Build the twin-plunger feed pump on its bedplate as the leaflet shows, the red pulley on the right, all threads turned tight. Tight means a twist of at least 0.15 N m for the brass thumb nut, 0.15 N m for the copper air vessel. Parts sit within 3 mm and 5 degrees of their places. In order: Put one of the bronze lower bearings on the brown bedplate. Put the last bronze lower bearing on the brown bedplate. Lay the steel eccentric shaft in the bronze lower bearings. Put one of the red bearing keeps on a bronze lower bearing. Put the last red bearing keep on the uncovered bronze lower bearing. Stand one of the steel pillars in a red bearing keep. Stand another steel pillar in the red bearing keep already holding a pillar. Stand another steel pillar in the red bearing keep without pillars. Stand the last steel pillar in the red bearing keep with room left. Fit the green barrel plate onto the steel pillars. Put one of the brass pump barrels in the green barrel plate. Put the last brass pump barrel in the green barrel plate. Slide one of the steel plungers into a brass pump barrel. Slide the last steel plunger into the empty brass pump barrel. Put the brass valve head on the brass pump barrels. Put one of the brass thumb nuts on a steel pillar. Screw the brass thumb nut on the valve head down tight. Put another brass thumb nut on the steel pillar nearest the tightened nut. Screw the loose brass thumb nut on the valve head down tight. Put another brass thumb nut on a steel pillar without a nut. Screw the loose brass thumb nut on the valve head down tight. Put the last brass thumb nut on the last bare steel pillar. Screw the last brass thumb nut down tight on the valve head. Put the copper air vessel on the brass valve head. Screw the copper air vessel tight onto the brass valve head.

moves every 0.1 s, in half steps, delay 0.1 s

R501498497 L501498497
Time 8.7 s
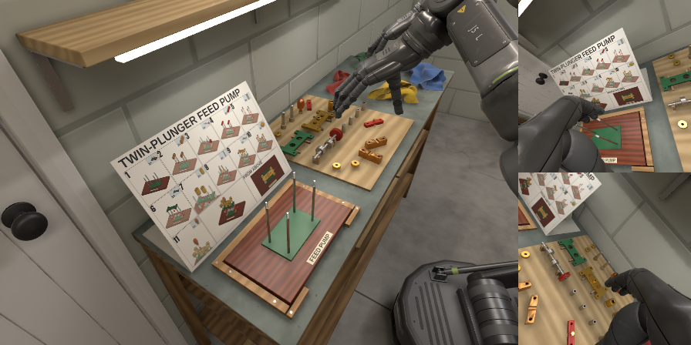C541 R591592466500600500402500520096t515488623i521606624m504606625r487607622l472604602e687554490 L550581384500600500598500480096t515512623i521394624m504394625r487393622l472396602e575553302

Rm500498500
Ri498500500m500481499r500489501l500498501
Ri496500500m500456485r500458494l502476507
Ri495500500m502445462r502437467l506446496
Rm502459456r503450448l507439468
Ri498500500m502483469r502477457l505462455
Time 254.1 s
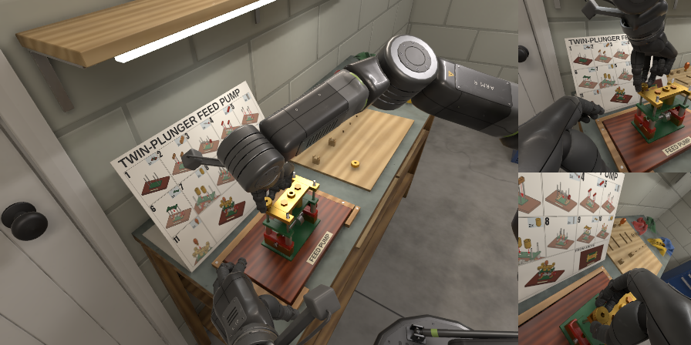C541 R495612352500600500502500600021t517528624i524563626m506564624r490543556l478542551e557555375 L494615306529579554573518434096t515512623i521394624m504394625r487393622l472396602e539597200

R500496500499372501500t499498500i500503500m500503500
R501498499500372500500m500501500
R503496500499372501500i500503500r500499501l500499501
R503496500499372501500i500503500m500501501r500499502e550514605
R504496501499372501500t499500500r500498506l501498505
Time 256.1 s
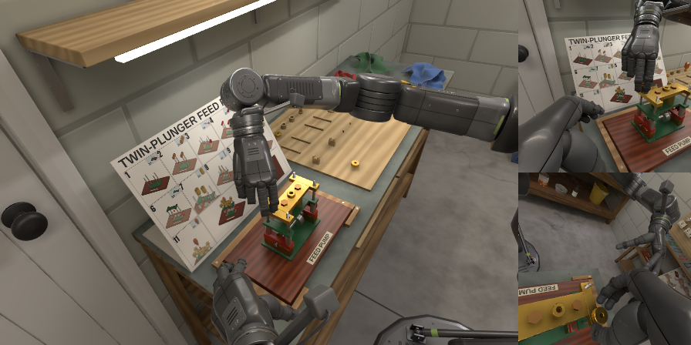C541 R495611352500600500516500401027t515526624i524568626m506568625r490540566l479539559e558582399 L494615307529579554573518434096t515512623i521394624m504394625r487393622l472396602e539597200

Rt500503500i500495500m500496500
R503498500t500505500i500494500m500495500
R504498501m500495500e503492503
R504498504t500504499i499498499m500499499e503494503
R503498503500510500500t500509497i499497498m500498498r500501498l500501498
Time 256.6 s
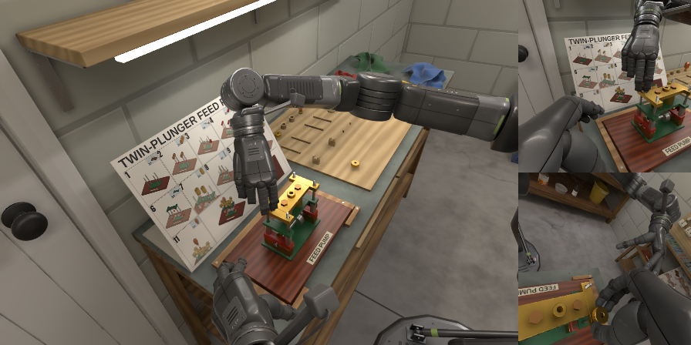C541 R495611352500600500516500401020t515528625i524563626m506564625r490540566l479539559e558581399 L494615307529579554573518434096t515512623i521394624m504394625r487393622l472396602e539597200

R503498500500552500500t501510497i499496498m500497498r500500497l501500497
R503496500501594501500t501513496i499494498m500495498r500500497l501501497
R504496501500614503500t502514496r500500497l501501497e562492589
R503496500499614501500t502514496i499494498m500495498r500500497
R503496500497608500500t502514496i499492498m500494498r500500497l500500498
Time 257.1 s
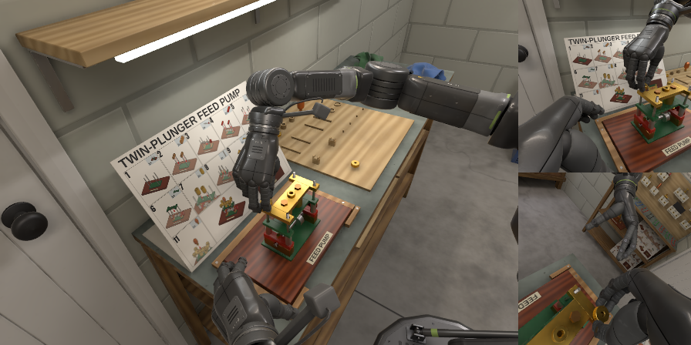C541 R495612352500600501459501409017t515531624i523562625m506563624r490540562l479540555e566581411 L494615307529579554573518434096t515512623i521394624m504394625r487393622l472396602e539597200

R501496499497604500500r500500497l500500498e532454527
R501496499499602501500l500500498
R500496500499602501500r500501497l500501498e501456490
R500496500500608500500
R500498500500614500500
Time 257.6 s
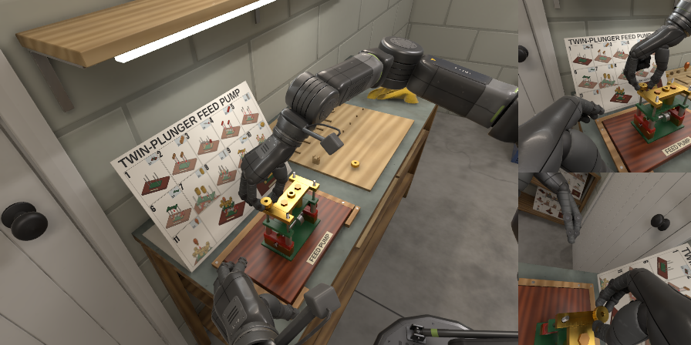C541 R495612352500600500404500472016t515531624i524562625m506563624r490541557l479541552e573571417 L494615307529579554573518434096t515512623i521394624m504394625r487393622l472396602e539597200

R500498500500620500500i499493498r499501499l500501499
R499496501500628500500
R500496503500630500500e445470400
R500498503501628499500t503513496i499494498r500502499
R500498503501628499500e454474384
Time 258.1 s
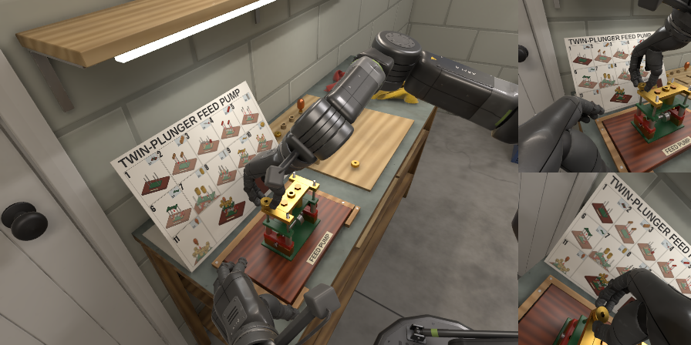C541 R495612352500600499432500573016t514530624i524561625m506563624r490542556l478542551e561563397 L494615306529579554573518434096t515512623i521394624m504394625r487393622l472396602e539597200

R503500503501628499500i499495499m500496499e465462375 Le497502503
R502496504501628499500e469476380
R503496503501618499500t503513497e474500389
R504500504500610497500t503512497e477508392
R504498504499588499500t503510498i499496499m500497499e492496403 Le500496500
